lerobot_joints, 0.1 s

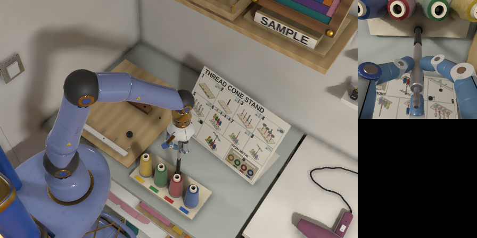R joints 40 14 5 113 -3 54 -95, 378 -237 227, -2 -2 -100, 48 88 -2, 8, tips 0 -12 146, 11 6 146, -10 5 146. Torso joints 581. Base. Camera -275 -647 1439, 50 32 -80, 59 -81 4
{"j1.pos": 40.5, "j2.pos": 13.6, "j3.pos": 5.3, "j4.pos": 112.5, "j5.pos": -3.3, "j6.pos": 54.1, "j7.pos": -94.8, "grip.pos": 6, "thumb_x.pos": 0.0, "thumb_y.pos": -12.5, "thumb_z.pos": 145.7, "index_x.pos": 10.6, "index_y.pos": 5.9, "index_z.pos": 145.6, "middle_x.pos": -10.1, "middle_y.pos": 5.2, "middle_z.pos": 145.6, "t1.pos": 580.6, "forward.pos": 0.0, "left.pos": 0.0, "turn_left.pos": 0.0}

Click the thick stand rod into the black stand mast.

{"j1.pos": 40.4, "j2.pos": 14.0, "j3.pos": 5.3, "j4.pos": 112.9, "j5.pos": -3.3, "j6.pos": 53.2, "j7.pos": -94.7, "grip.pos": 0, "thumb_x.pos": 0.0, "thumb_y.pos": 1.5, "thumb_z.pos": 137.6, "index_x.pos": -9.1, "index_y.pos": -2.6, "index_z.pos": 133.6, "middle_x.pos": 6.9, "middle_y.pos": -6.5, "middle_z.pos": 133.6, "t1.pos": 580.7, "forward.pos": 0.0, "left.pos": 0.0, "turn_left.pos": 0.0}
